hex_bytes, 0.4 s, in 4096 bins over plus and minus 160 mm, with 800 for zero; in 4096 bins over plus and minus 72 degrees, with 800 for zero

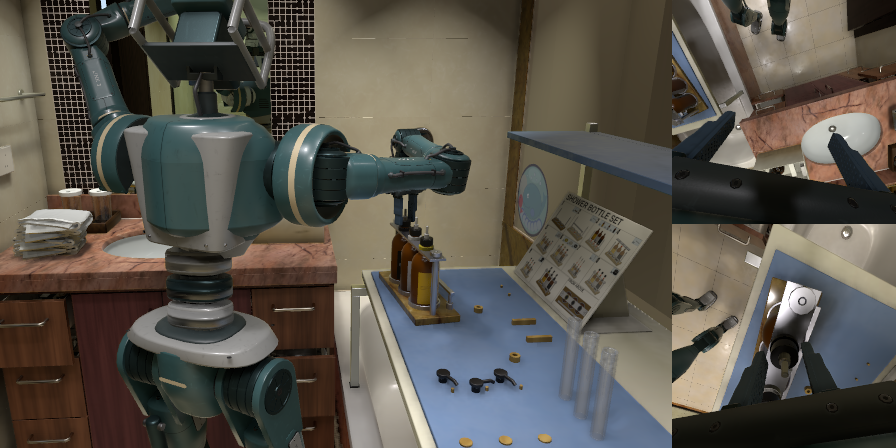R 185 405 1445, 1 100 0, 75 0 66, 40. L -308 48 1436, 0 100 0, -90 0 43, 110. Base. Camera 1462, 0 28 96, 100 0 0

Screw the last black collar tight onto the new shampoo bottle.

8008008008008007F9CA0800800800800800800000800800800
